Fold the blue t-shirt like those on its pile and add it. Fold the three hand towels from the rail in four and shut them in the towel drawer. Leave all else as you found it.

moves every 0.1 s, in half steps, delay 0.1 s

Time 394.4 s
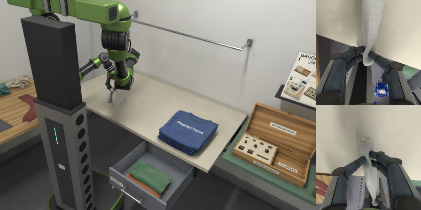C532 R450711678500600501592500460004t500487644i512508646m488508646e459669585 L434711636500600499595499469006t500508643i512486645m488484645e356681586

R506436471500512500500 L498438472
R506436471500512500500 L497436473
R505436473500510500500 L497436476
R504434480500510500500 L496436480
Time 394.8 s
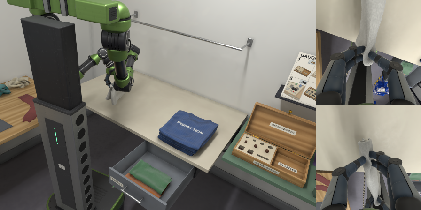C532 R451701673500600501589501454004t500487644i512508646m488508646e459671582 L434701632500600499595499469006t500508643i512486645m488484645e356681586

R503436484 L497438485
R502452491 L498454490
L500472494
R500488497
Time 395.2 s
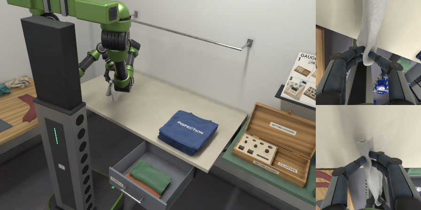C532 R451691670500600502587501450004t500487644i512508646m488508646e459671582 L433691629501600499595499469006t500508643i512486645m488484645e359680588

hold
hold
hold
hold
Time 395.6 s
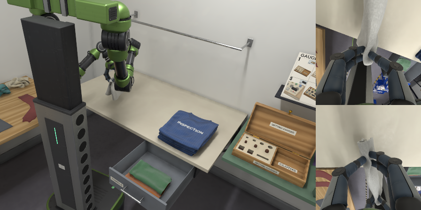C532 R451690670500600501587500450004t500487644i512508646m488508646e459670583 L433690629500600499595499469006t500508643i512486645m488484645e360680589

hold
hold
hold
hold
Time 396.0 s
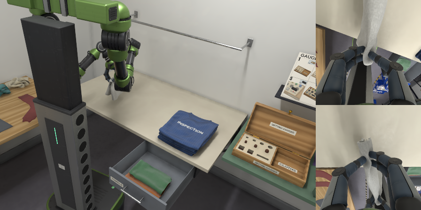C532 R451690670500600501587500450004t500487644i512508646m488508646e459670583 L433690629500600499595499469006t500508643i512486645m488484645e360680589

hold
hold
B500500499
B501500495
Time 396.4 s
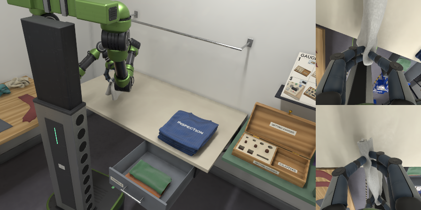C532 R451690670500600501587500450004t500487644i512508646m488508646e459670583 L433690629500600499595499469006t500508643i512486645m488484645e360680589

B501500488
B502501482
B503501475
Rt500516493 B504501469
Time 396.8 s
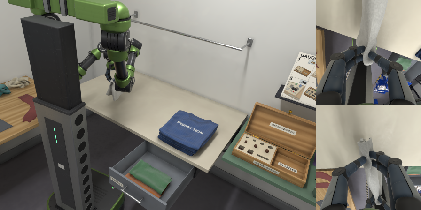C532 R455690669500600501585500448004t500487644i512508646m488508646e460670581 L436690628500600499594499466006t500508643i512486645m488484645e361680591

B504501463
B505501458
B505501452
B506501447
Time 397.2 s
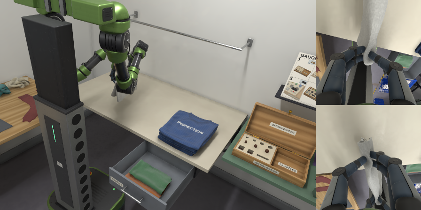C532 R469690664500600501579500439003t500488644i512508646m488508646e464670576 L445690626500600499590499456006t500508643i512486645m488484645e367680596

B506501442
B507501437
B508502432
B508502429
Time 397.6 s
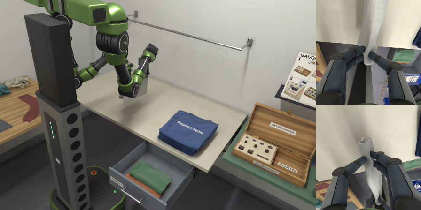C532 R489690652501600501567500426003t500488644i512508646m488508646e469670566 L459690618500600499581499441006t500507643i512486645m488484645e377680603

B508501426
B509501423
B510502420
B509502418
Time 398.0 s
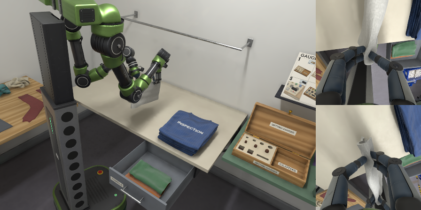C532 R512690633501600501549500413003t500488644i512507646m488508646e474670553 L475690606500600499566499425006t500507643i512486645m488484645e392680609

B509502416
B510502415
B510502414
Lm500509497 B510501414
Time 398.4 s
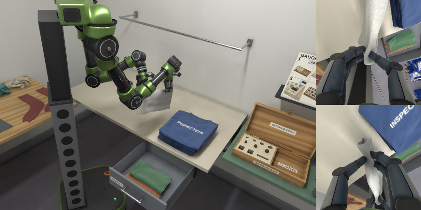C532 R531690605501600501526501403002t500488644i512507646m488508646e475670538 L490690589500600499545499411006t500507643i512485645m488484645e409680612

B510501414
B510502415
B509502416
B509501418
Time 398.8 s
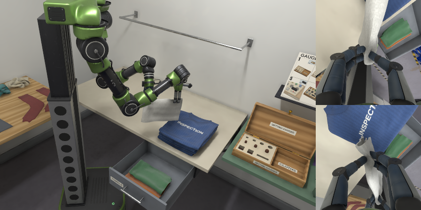C532 R544690572501600501501501400002t500489644i512507646m488508646e472670522 L499690567499600499521500402005t500507643i512485646m488484645e428680611

L494498500 B509501420
B509502423
B508502426
B508501429
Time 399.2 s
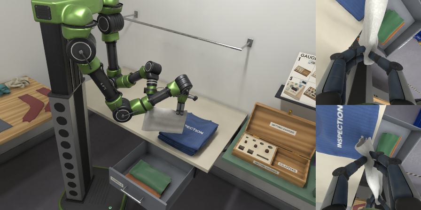C532 R548690540501600500477501403002t500489644i512507646m488508646e465670508 L503690546499600500497500400005t500507643i512485646m488484645e444680605

B508501433
Lm500509497 B507502438
B506502442
Li500513496 B506501447
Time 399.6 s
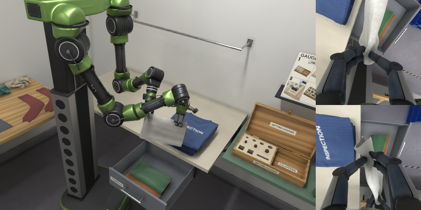C532 R545690512501600500457501410002t500489644i512507646m488508646e458670498 L502690527499600500477500403005t500507643i512485646m488484645e456680598

B505501452
B505501458
Lt500487494i500513495 B504501464
B504501470
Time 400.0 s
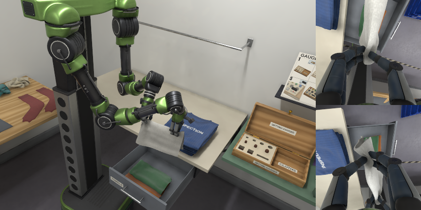C532 R539690493501600500445501417002t500489644i512507646m488508646e451670492 L499690514499600500463500407005t500507643i512486646m488484645e464680591

Lm500510497 B503501475
B502500481
B501500488
hold
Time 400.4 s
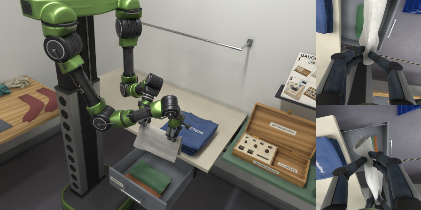C532 R535690484501600500438501421001t500489644i512507646m488508646e447670489 L497690508499600500456500410005t500507643i512486646m488484645e468680587

hold
hold
hold
R499500502 L499500502
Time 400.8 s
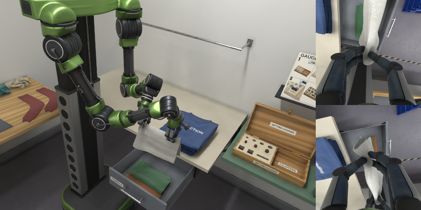C532 R534690483501600500438501422001t500489644i512507646m488508646e446670489 L496690507499600500455499411005t500507643i512486646m488485645e468680586

R497510500e501510498 L497510500e501510498
R497526500e501526498 L497526500e501526498
R497544500e500542500 L497546500e500542500
R499560502e498552499 L499560502e497552503
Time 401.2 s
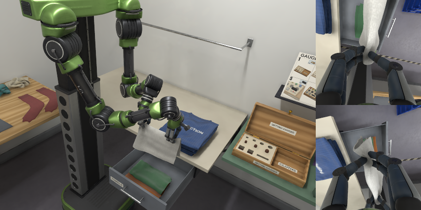C532 R534692483501600500438500422001t500489644i512507646m488508646e446672489 L496691507499600500455499411005t500507643i512486646m488485645e468682586

R499562502e500556500 L499564502e497556503
R499560502e500556500 L499560502e499558502
R499556502e501556498 L499556502e500556500
R499554502e501554498 L497554500e501556498
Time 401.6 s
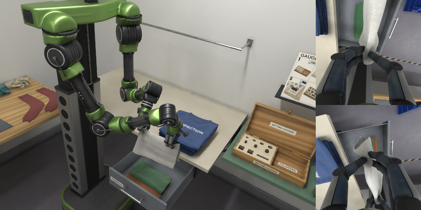C532 R534701483501600500438500422001t500489644i512507646m488508646e446680489 L496701507499600500455499411005t500507643i512486646m488485645e468690587

R497548500e504554498 L497548500e503556497
R497534500e507546498 L497534500e505548491
hold
hold
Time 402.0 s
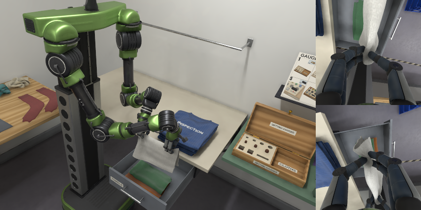C532 R534709483501600500438500422001t500489644i512507646m488508646e446689489 L496709507499600500455499411005t500507643i512486646m488485645e468699587

hold
R499500502
L497500503
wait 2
R499504507501500498500 L498504509501500498500
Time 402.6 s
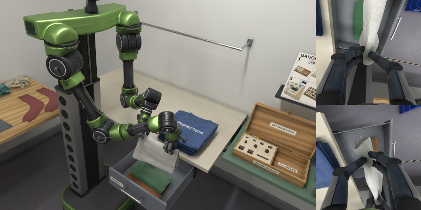C532 R534710483501600500438500422001t500489644i512507646m488508646e446690489 L496710507499600500455499411005t500507643i512486646m488485645e468700586

R500510516505500497500 L500510516505500497500
R501520527508502494500 L501518530508502494500
R503528534511502494500 L501526538511502494500
R503534539512502492500 L503530545512502492500m500510496
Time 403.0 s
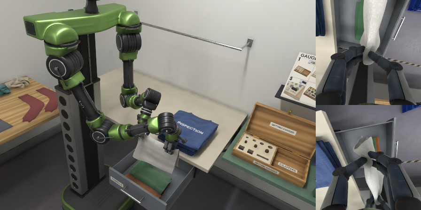C532 R535712485503600502437504422001t500489644i512507646m488508646e445691489 L497712510501600503455503411005t500507643i512486646m488484646e467701587

R503536542513502490500 L505532546513502490500
R505536544513502490500 L505532546513502490500
R505536544513502490500 L505532546513502490500
R506538542513502490500 L505534546515502492500
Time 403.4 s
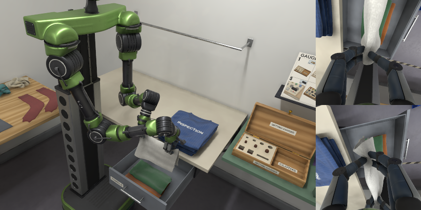C532 R536718492507599509437512423001t500489644i512507645m488508646e441693491 L498717517506599509454511412005t500507643i512486646m488484646e465701592

R506538542515502489500 L506534545515502492500
R507540541515502489500 L507536543515502492500i500514495
R509540539515502489500 L509536542515502489500
R511540539513502490500 L509538542515502489500t500487494
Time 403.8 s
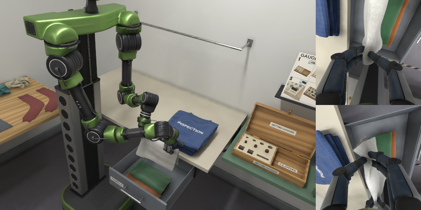C532 R537724499513598517437521425001t500489644i512507645m488508645e437695493 L500722524510598517454520413005t500507643i512485646m488484646e462701597

R511542539513502490500 L510538540515502489500
R513540537513502490500m500488495 L511538539513500490500
R514542536513500490500 L511538539513500490500
R514540536513500490500 L513536537513500490500
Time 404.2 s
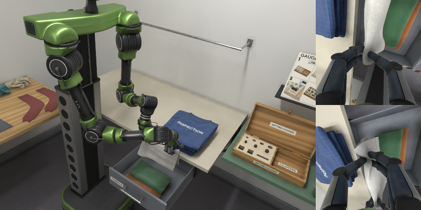C532 R539731505517596524438529427001t500489644i512506645m488507645e435696494 L502729531516596524455529415005t500506643i512485647m488484646e459700601

R517540536513500490500 L514536536513500490500
R517540536513500490500 L516536537513500490500i500515494
R520540535513500490500 L518538537513500490500
R520540535511500491500 L518538537511500494500
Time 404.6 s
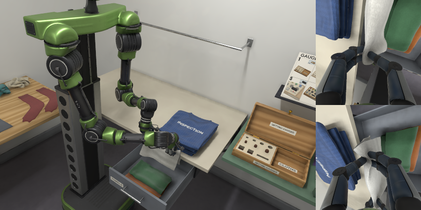C532 R542737511522593531440538429001t500489644i512506645m488507645e434696495 L505734536520593531457537418005t500506643i512485647m488484646e457700604

R519542533508502494500 L518540534m500511496
R518544528 L516544530504500498500
R514548523 L513548525
R508550515 L505554515501500498500
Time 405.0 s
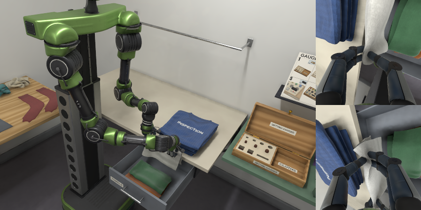C532 R545744516524591535441542431001t500489644i512506645m488507645e435696496 L508741542522591535458541419005t500506643i512485647m488484646e455699606

R502554504 L500556506
R495552490 L492554493
R487548478 L484548481
R479540469 L478540470
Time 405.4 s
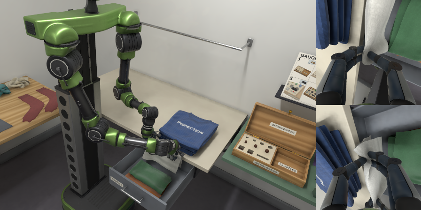C532 R546753517524591535441542431001t500489644i512506645m488507645e437695496 L509750542523591535458542419005t500506643i512485647m488484646e454699607

R475532462498500499500 L473534461
R473528458497500500500 L470528458496500502500
R473524455496500502500 L470526455495500503500
R473524455495500503500 L470526455495500503500
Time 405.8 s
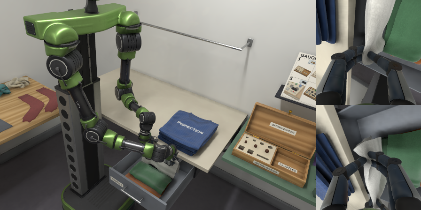C532 R542758511524591534441542431001t500489644i512506645m488507645e435696495 L505755537522591535458541419005t500506643i512485647m488484646e456699606

R473526455495500503500 L468528457493500505500
R471530457493500505500 L468530457493500505500
R473532458493500505500 L470532458493500505500
R473532458493500505500 L471534460493500505500
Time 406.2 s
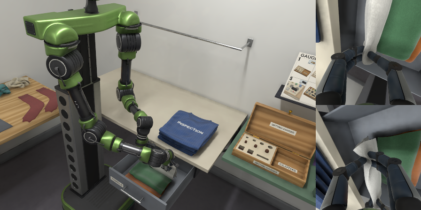C532 R538763504523592531440539430001t500489644i512506645m488507645e433696493 L501760530521593532457538418005t500506643i512485647m488484646e458700604

R475532462495500503500 L473532461493500505500
R482524472496500502500 L478524473495500503500
hold
hold
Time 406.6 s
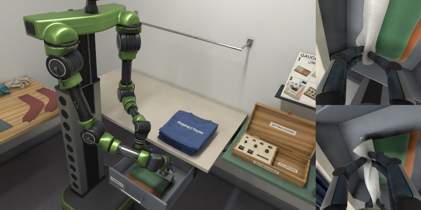C532 R534768499521593529439536429001t500489644i512506645m488507645e432696492 L497765524519594529456535417005t500506643i512485647m488484646e460700602

hold
hold
hold
R492508488497500500500 L491512489499500502500
R486520477496500502500 L483522477496500502500
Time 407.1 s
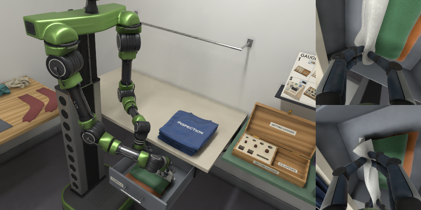C532 R534768499521594529439535429001t500489644i512506645m488507645e432696492 L497765524519594529456534417005t500506643i512485647m488484646e460700602

R481530467495500503500 L478532468495500503500
R478534465493500505500 L475536462493500505500t500487494
R476536463493500505500 L473538464493500505500
R476536461493500505500 L473538464493500505500
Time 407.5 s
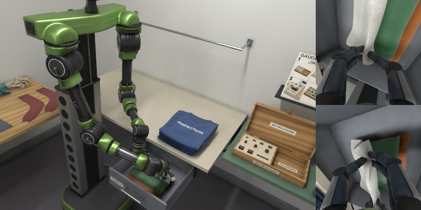C532 R531773494519595526439532428001t500489644i512506645m488507645e432696491 L494770519517595527455531416005t500506643i512485647m488484646e462700600

R476536461493500505500 L472536462493500505500
R477534462492500503500 L475534462493500505500
R479528466 L476530466493500505500
R484522473 L481522473
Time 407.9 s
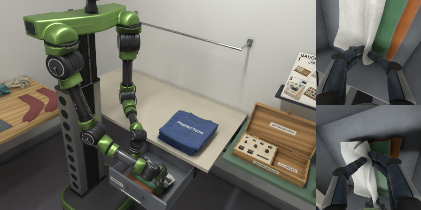C532 R527779488516596523438528427001t500489644i512506645m488507646e433696490 L490776513515596524455528415005t500506643i512485647m488484646e463701596

R489514482 L486514483
hold
hold
R498500499499500502500
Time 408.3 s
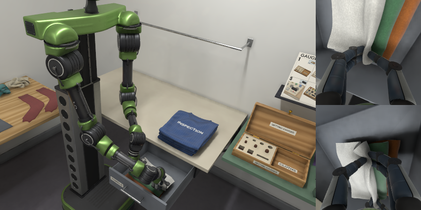C532 R526782485516596522438527426001t500489644i512506645m488507646e433696489 L488779511514596522454526415005t500506643i512485647m488484646e464701594

hold
hold
R497496497496502502500 L494498498495500503500
R495496493492502503500t500511495i500493496m500492496 L494496495493500505500t500491495i500511495m500509496
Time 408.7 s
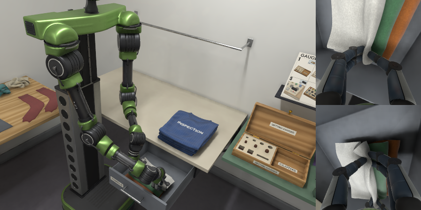C532 R526782485516596522438527426001t500489644i512507645m488507646e433696489 L488779511514597522454526415005t500506643i512485647m488484646e464701594

R494494492490500505500t500499499i500505500m500504500 L494496495489500506500t500505500i500501498m500500499
R494494489489500506500t500488501i500516501m500515501 L492496493489500506500t500518502i500491500m500492501
R494494489489500506500t500485502i500517501m500517501 L492496493488500508500t500520502i500489500m500490501
R491496489488500508500t500485502i500515501m500516501 L494494492489500506500t500519501i500488500m500490501
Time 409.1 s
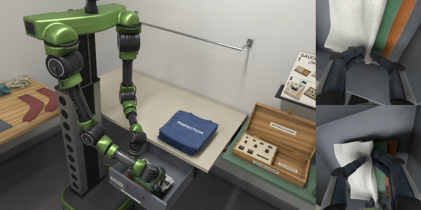C532 R525781483513598517437521425015t500483644i512515646m488515646e432696489 L487778510511598517453520414018t500516645i512482646m488480646e463701595

R491494489488500508500t500492501i500507500m500508500 L494494492489500506500t500508500i500494500m500495500
R491494489489500506500t500498500m500502500 L494492492489500506500t500502500i500498500
R492492491489500506500 L494492492489500506500
R492490491489500506500 L494490492489500506500
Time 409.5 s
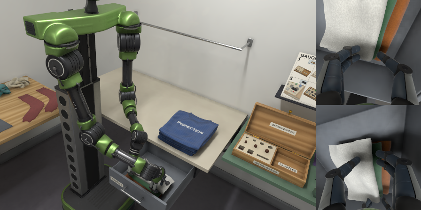C532 R523781481509599511436514424036t500473646i512525646m488526647e431696490 L486778508507599511453513413038t500528645i512473646m488474646e463701597

R494486492492500506500 L495488493491500508500t500499500
R492482493493500505500 L494482495
R494476495 L495476496495500503500
R494468498497500503500 L496468499
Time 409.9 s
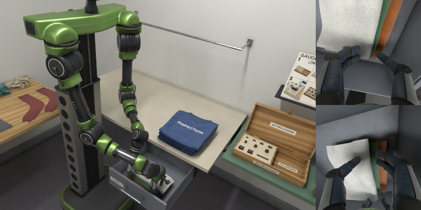C532 R523778480506600506436509424035t500473646i512525646m488525647e431697490 L486775507503600507452507412037t500527645i512474646m488474646e462701598

R499458502 L499460502
R502450507 L503450505
R508446515 L506446511
R510446519 L508446515
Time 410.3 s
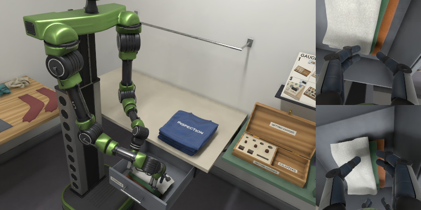C532 R522772480505600506436508424035t500473646i512525646m488525647e429697491 L486769507503600505452506412037t500527645i512474646m488474646e462700599

R510460516 L507460514
hold
hold
hold
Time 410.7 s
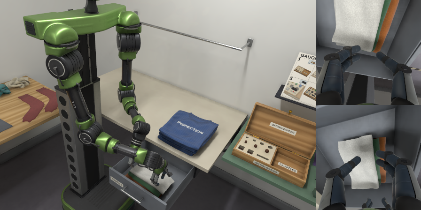C532 R524766482505600505436507424035t500473646i512525646m488525647e429697492 L487763509503600505453506412037t500527645i512474646m488474646e461700601

hold
R499498502
hold
L497498500
R497498500 L497498497
hold
L498500499
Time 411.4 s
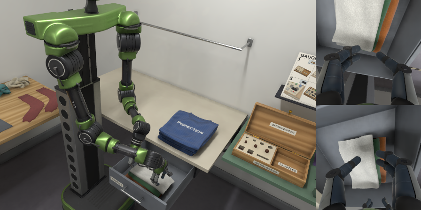C532 R524766483505600506436507424035t500473646i512525646m488525647e429697492 L487763509503600505453506412037t500527645i512474646m488474646e461700601

hold
hold
R499492502 L503486500500498500500
R497482500 L510472501498498499500
R494466498501500498500 L523454498495496496500
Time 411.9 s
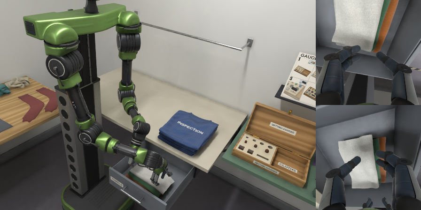C532 R524766482505600506436507424035t500473646i512525646m488525647e429697492 L487763508503600505453506412037t500527645i512474646m488474646e461700601

R490452494503500497500 L534442497495494493500
R482444490505500497500 L545436497494492492500
R475440486507500495500 L552434498492490491500
R464442480511500494500 L558438500492490488500
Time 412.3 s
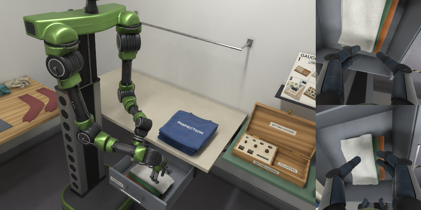C532 R523760482506600507436509424035t500473646i512525646m488525647e426698492 L492755508506600503455505411037t500527645i512474646m488474646e461700600

R454446474513500490500 L561440503492490488500
R445452466516500490500 L561442505492490488500
R439460461518500489500 L563444507492488488500
R433470455520500489500 L565446511492488485500
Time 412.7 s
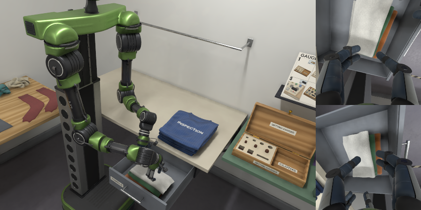C532 R517751478511599513436517425035t500473646i512525646m488525647e420699493 L501745508511599499460503408037t500527645i512474646m488474646e461700599

R429480454522500487500 L563450512492488485500
R428490451523500486500 L561452515493488486500
R426500452523500486500 L559454517493488486500
R427508450523500486500 L560458520493488486500
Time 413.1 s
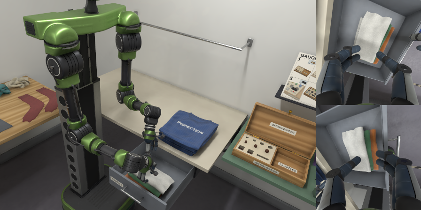C532 R506747471518595525438530428035t500473646i512525646m488525647e414700493 L512737509519598495467502406037t500527645i512474646m488474646e460700599

R427516450523500486500 L558460521493490486500
R430524453522500484500 L557460523495488485500
R433532453520500486500 L556460527495488485500
R436540455520500486500 L556460530495488485500
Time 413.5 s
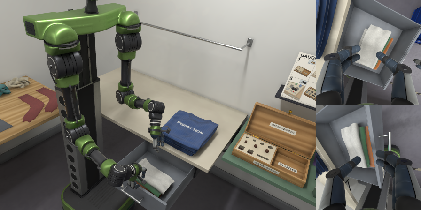C532 R495749463526589536441544432035t500473646i512525646m488525647e411700493 L521731512526596493473500404037t500527645i512474646m488474646e460700598

R439546458522500487500 L556458533495488485500
R445554466520500489500 L558458537495486485500
R453562472518500489500 L558456540496486483500
R465566486513500490500 L557456544496484483500
